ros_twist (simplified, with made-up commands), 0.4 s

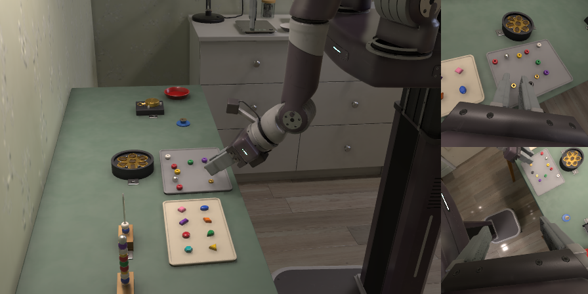R 281 -45 290, 6 43 -90, 98 -21 -4, 94. L 434 224 53, 67 -30 -67, -41 -91 1, 20. Base. Camera 504 1166 582, -8 -89 -46, -100 7 3

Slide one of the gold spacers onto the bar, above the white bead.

right_twist: {linear: {x: -0.001, y: -0.001, z: 0.000}, angular: {x: 0.00, y: 0.00, z: 0.00}}
right_gripper: {position: 0.094}
left_twist: {linear: {x: 0.010, y: -0.011, z: -0.030}, angular: {x: 0.00, y: 0.00, z: 0.00}}
left_gripper: {position: 0.020}
cmd_vel: {linear: {x: 0.000, y: 0.000}, angular: {z: 0.000}}
